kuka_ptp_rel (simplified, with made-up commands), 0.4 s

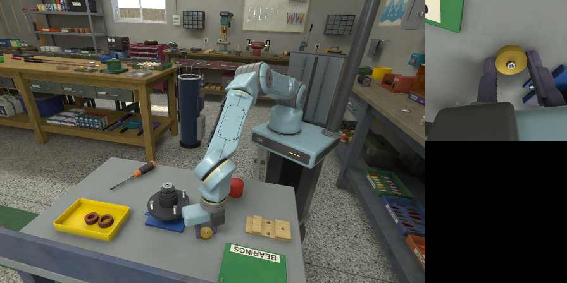R joints -7 68 17 59 -37 64 -58, 714 172 13, 2 0 -100, 91 -41 1, 34. Torso joints 577. Camera 1024 470 505, -63 -63 -46, -72 70 3

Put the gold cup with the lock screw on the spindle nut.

PTP_REL {A1 1.12, A2 -2.45, A3 1.48, A4 0.12, A5 -1.80, A6 3.69, A7 -9.30}
GRIP(0.0)
